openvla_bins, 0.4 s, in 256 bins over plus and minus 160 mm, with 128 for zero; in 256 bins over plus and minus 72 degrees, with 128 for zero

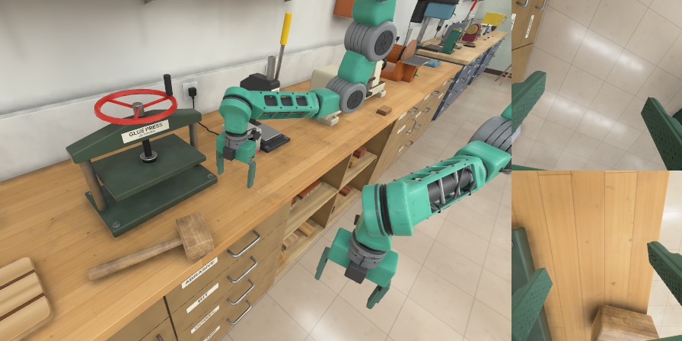R -66 20 826, -7 79 61, 85 37 -37, 104. L 192 252 558, -7 79 61, 85 37 -37, 104. Base. Camera 1499, 7 -79 -61

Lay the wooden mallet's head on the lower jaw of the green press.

128 128 128 128 128 128 255 128 128 128 128 128 128 255 125 117 134
